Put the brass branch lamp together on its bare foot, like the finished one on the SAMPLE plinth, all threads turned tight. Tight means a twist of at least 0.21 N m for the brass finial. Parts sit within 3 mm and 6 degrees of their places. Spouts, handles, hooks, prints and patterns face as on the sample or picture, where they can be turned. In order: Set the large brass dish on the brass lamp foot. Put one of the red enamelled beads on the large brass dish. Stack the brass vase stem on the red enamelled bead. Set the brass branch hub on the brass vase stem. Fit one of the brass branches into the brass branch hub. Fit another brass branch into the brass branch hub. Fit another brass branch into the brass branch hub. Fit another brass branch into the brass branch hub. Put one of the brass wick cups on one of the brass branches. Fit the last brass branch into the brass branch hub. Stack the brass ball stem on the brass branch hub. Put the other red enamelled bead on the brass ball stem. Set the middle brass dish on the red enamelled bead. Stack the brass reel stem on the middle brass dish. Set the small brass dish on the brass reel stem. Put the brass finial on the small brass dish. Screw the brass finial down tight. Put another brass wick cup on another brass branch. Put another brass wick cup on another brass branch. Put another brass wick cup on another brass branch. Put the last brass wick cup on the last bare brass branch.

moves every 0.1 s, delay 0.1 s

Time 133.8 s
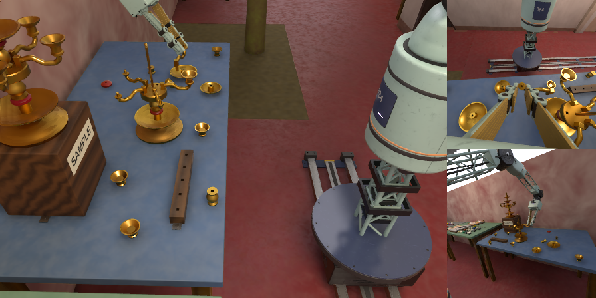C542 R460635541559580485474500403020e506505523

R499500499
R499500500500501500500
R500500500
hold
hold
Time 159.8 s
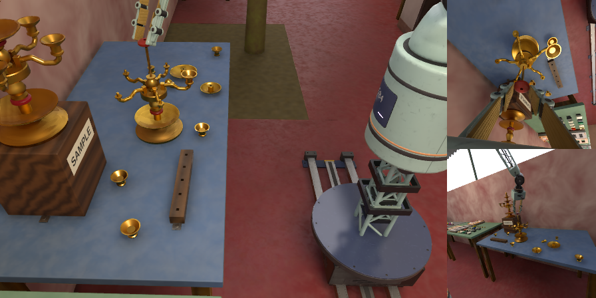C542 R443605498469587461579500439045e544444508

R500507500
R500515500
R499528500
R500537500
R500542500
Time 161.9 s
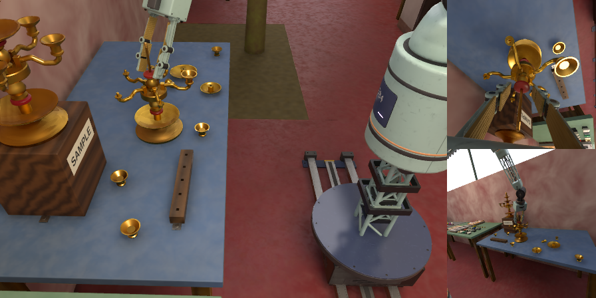C542 R442632498469587461579500439062e530460512

R502483503
R504483508
R510488521
R515495535500501499500
R516502549499503499500
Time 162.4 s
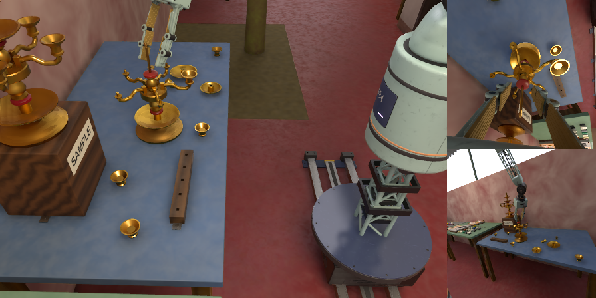C542 R446624505469587461579501438062e535455514

R515507557499504500496
R514512562499505500500
R511516562500505499493
R509521561501505499500
R507526558501506500496
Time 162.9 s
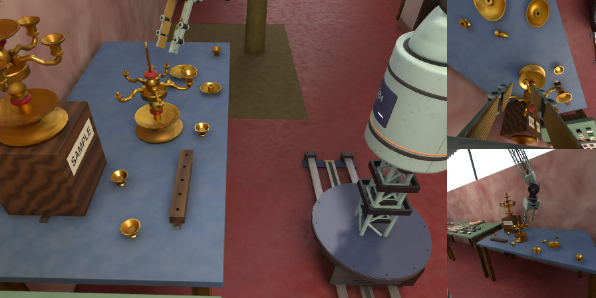C542 R453630537466586462573499432053e540459534

R505530557501507500500
R504532556502507500500
R502534556502507500500
R501536555502507500500
R501538553502507501500
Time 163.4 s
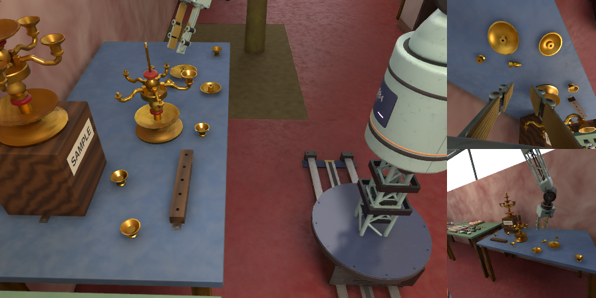C542 R456647569463586466565498424049e540475556

R501539550502507501500
R500538544503506501500
R500536537503505501500
R499529525502504501500
R499523515502503501500
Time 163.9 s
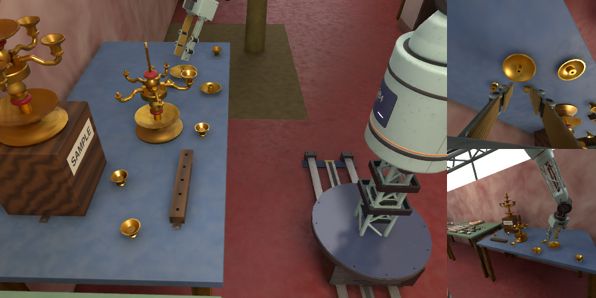C542 R457668593460586469558498419049e540495573

R499516506
R499509501
R499504499
hold
hold
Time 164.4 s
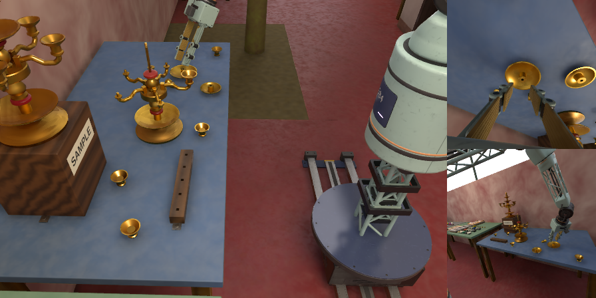C542 R456674595459586471557500418049e539502576

R500500500
hold
hold
R500508500
R500516500
R500522500
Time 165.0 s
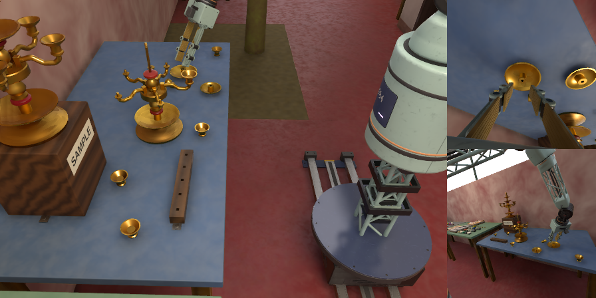C542 R457676595459587472557500418049e539502577

R500521500
R500517501
R499511501
R500504500
hold
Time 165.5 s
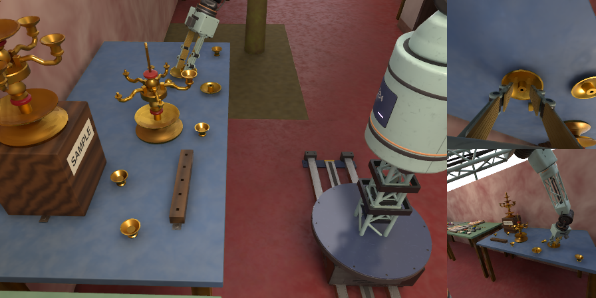C542 R456685596459586471557500418049e536511579

hold
hold
R500500500500501500460
R500500500500500500460
R500500500500500500460
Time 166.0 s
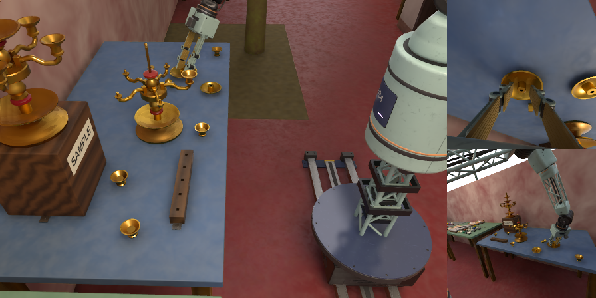C542 R456685595458586472556500417049e536511579

R500500500500500500460
R500499500500500500469
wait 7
R500498500
hold
hold
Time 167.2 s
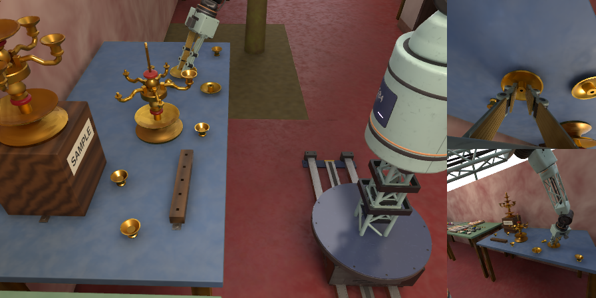C542 R456685595459587472556500417025e536510579

hold
R500493500
R500485500
R500475495
R499466488500499500500
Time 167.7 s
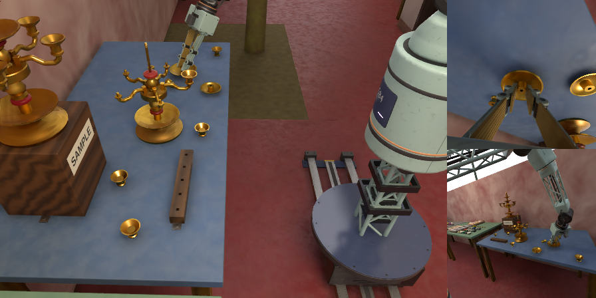C542 R456681595458586472556500417025e537508578

R497458476499497499500
R495452468499496499500
R494450462498496500500
R495450458498495500500
R494451458498495500500
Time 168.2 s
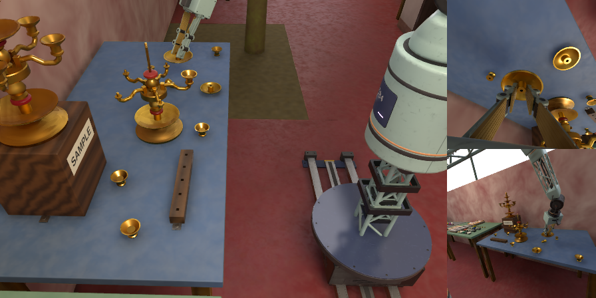C542 R454657579459586470560501420025e539487566

R493451457497495500500
R493451457497495500500
R494452455497495500500
R494453454497495501500
R494454454497495501500
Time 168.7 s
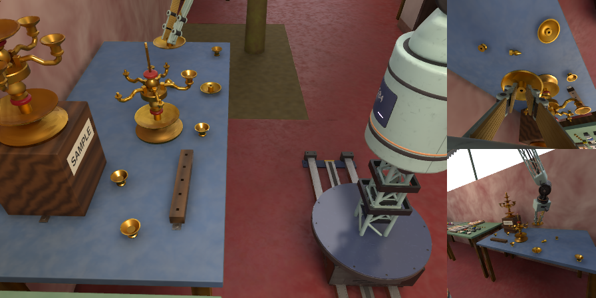C542 R451630555461585465566499425025e542466548

R493455454497495501500
R493456453498495500500
R493457452498495500500
R493458450498495500500
R493462448498494501500
